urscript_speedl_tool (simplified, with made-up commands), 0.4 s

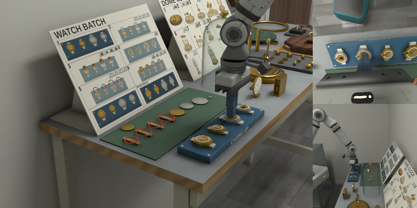R 198 514 1078, 1 100 0, -58 0 -81, 0. Camera 565, 0 41 91, 100 1 0

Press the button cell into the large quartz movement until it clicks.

speedl(in_tool([0.000, 0.000, 0.010, 0.00, 0.00, 0.00]), a=5)
rq_move(255)
